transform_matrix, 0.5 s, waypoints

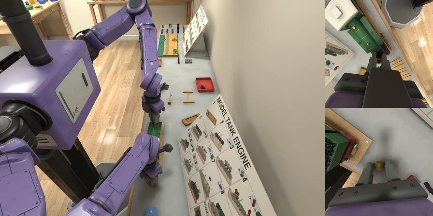R 386 -165 17, 0 0 -100, 75 -67 0, 36. L 382 73 99, 0 0 -100, -71 70 0, 16. Base. Camera 479 -485 701, -8 72 -69, 100 7 -3
right matrix: 0.667 0.745 -0.004 0.386 0.745 -0.667 0.000 -0.165 -0.002 -0.003 -1.000 0.017; gripper: 0.036
left matrix: -0.701 -0.713 0.002 0.382 -0.713 0.701 0.002 0.073 -0.003 0.000 -1.000 0.099; gripper: 0.016
base: 0.000 0.000 0.000

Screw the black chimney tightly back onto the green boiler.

left matrix: -0.695 -0.719 0.002 0.381 -0.719 0.695 0.002 0.072 -0.003 0.000 -1.000 0.098; gripper: 0.026
